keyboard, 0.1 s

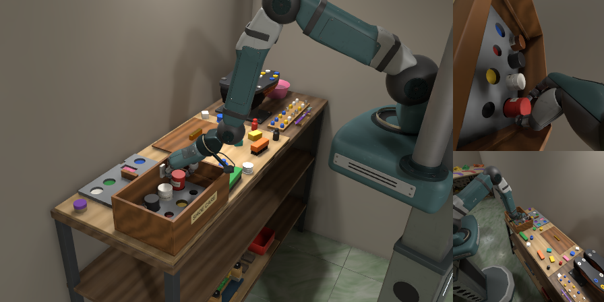R -113 695 1055, -22 86 47, -95 -7 -32, 24, tips 15 19 124, 15 70 125, 7 45 63. Base. Camera 774, 2 50 87, 100 -4 0

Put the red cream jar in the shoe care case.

> d1 f1 x15
